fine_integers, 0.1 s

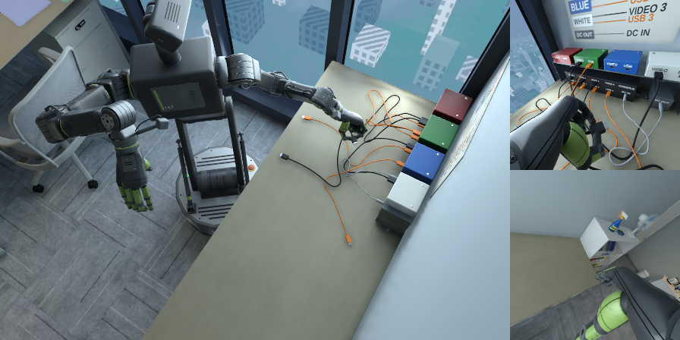R 501 -50 525, 0 0 -100, 100 0 0, 96, tips 15 -12 123, 21 106 124, 4 106 125, -13 107 122, -28 104 102. L 208 622 124, 49 5 -87, 12 -99 1, 7, tips 18 -31 107, 18 -61 109, 7 -44 63, -10 -42 56, -22 -42 51. Base. Camera 989 278 1526, -45 -3 -89, 9 99 -8
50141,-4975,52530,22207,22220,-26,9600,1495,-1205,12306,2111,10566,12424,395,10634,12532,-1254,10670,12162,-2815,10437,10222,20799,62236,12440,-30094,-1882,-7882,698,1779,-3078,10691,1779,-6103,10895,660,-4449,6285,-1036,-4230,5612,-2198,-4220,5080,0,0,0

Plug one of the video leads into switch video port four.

50136,-4976,52528,22208,22220,-29,9600,1492,-1200,12307,2112,10562,12425,393,10631,12533,-1256,10666,12164,-2816,10434,10224,21557,65446,11788,-29111,-5132,-7518,0,1901,-4876,9656,2201,-4127,9637,661,-4451,6277,-1057,-4251,5601,-2158,-4221,5064,9,7,-2
